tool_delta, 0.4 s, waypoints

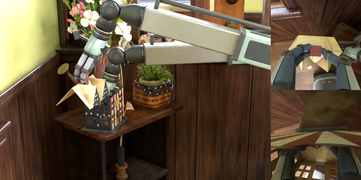R -150 596 1593, -31 95 -7, 30 17 94, 29, tips 0 -23 145, 12 22 146, -12 26 146. L -177 387 1419, -42 90 13, 31 0 95, 23, tips 0 20 144, 12 -20 146, -12 -20 146. Camera 1361, -1 30 96, 100 2 0

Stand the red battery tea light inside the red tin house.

R500500500500500500514t500492500i500507500m500507500 L500500500500500500485t500473486i500522491m500522491
